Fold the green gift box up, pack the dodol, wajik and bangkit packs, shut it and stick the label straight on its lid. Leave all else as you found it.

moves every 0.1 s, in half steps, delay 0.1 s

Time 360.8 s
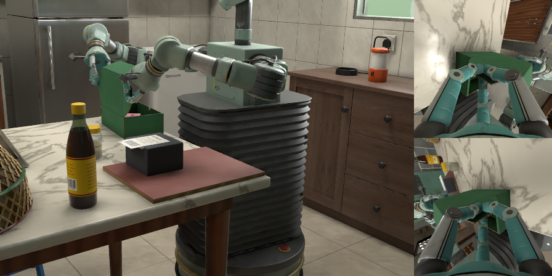C516 R403578696516564425535567565000t500493646i507502646m492505646e416569798 L441578630443564551426433501000t500508646i507498646m492495646e540557586

R518500503499544498500i485494491m515491491e511492531 L511500514502458499500t500485491i480505487
R520500502500544500500t500513493i483493489m517490489e508490521 L512500516503456501500e512492500
R523500500500542500500t500514492i481492487m518488488e505490513 L511502519501456502500i479505487m519514486e514480501
R527502498500542500500t500515491i479492486m518487487 L512502523501456502500t500486492m519515486
R528502497499542498500 L511502526500456500500
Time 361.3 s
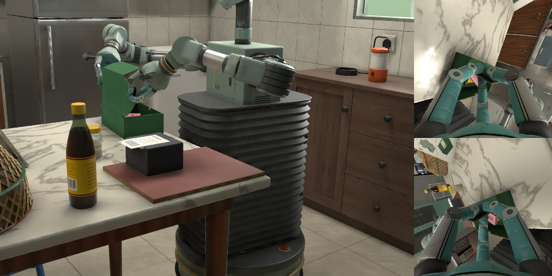C516 R406578696490563423555568549000t500493646i507502646m493505646e419568806 L443578632428563529430432476000t500507645i507498646m493495646e547554585

R531502493499544498500 L510502532502456499500i479504487
R533502489499544498500 L507502535502456499500
R537502485500544500500 L505502539500456500500
R540502481500544500500 L501502544500456500500
R540502474497542502500 L496502547500456504500
